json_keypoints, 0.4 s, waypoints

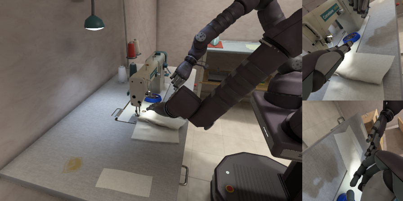R 613 -36 845, 50 0 -86, 0 100 0, 0, tips 17 30 122, 17 53 123, 7 35 80, -9 33 70, -22 32 62. L 594 238 801, 3 -14 -99, -59 79 -13, 31, tips 61 -118 83, 27 -159 110, 4 -170 116, -18 -161 111, -41 -136 96. Camera 510 797 1261, 23 -83 -51, -96 -27 0
{"right": {"points": [552.8, -36.5, 949.0, 613.3, -46.2, 845.4, 613.4, -26.2, 845.5], "thumb": [16.7, 30.4, 121.7], "index": [17.2, 53.3, 122.8], "middle": [7.0, 34.8, 79.9], "ring": [-8.9, 32.5, 69.8], "little": [-22.5, 31.7, 62.4]}, "left": {"points": [590.7, 254.1, 919.9, 578.7, 258.0, 797.8, 609.1, 217.2, 804.3], "thumb": [61.3, -118.3, 83.1], "index": [26.9, -159.1, 110.2], "middle": [4.3, -170.2, 116.0], "ring": [-18.1, -160.8, 110.7], "little": [-41.4, -135.8, 95.8]}}

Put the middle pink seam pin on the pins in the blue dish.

{"right": {"points": [550.8, -47.3, 950.6, 611.0, -57.5, 846.8, 611.1, -37.1, 846.8], "thumb": [16.7, 30.2, 121.8], "index": [17.5, 53.2, 122.0], "middle": [6.9, 35.2, 79.5], "ring": [-8.7, 32.3, 69.8], "little": [-22.4, 31.1, 62.6]}, "left": {"points": [579.6, 218.8, 932.5, 565.3, 225.5, 810.8, 600.9, 188.8, 815.4], "thumb": [61.5, -118.7, 83.4], "index": [26.8, -159.1, 109.4], "middle": [4.3, -170.2, 115.9], "ring": [-18.1, -160.6, 111.1], "little": [-41.4, -135.8, 95.7]}}
